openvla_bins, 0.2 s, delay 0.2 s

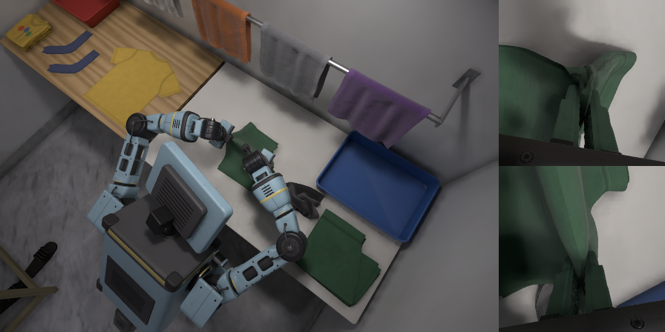R 77 -7 1207, 27 3 96, 54 -83 -13, 8. L -86 -127 1257, 28 3 96, 54 -83 -14, 7. Base. Camera 1267, -5 -35 -94

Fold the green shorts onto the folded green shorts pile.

127 128 127 129 129 128 14 127 128 127 129 129 128 12 128 128 128
